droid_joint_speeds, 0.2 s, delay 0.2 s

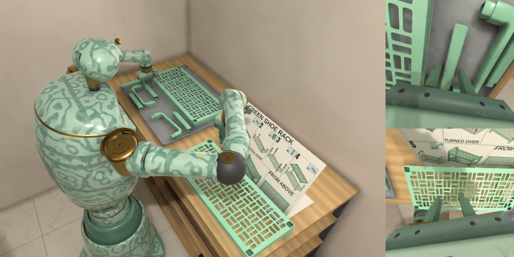R joints 112 54 -97 109 135 -111 77, 466 -255 1008, -2 0 -100, 25 -97 0, 42. L joints 69 67 -74 74 109 -89 -58, 487 520 816, 0 -1 -100, -100 0 0, 40. Torso joints 290. Base. Camera -69 -850 1825, 39 62 -68, 84 -54 -1

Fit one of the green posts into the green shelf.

[0.00, 0.00, 0.00, 0.00, 0.00, 0.00, 0.00, 0.62, -0.03, -0.03, 0.00, -0.05, -0.02, 0.04, -0.04, 0.64, 0.000, 0.000, 0.000, 0.00]
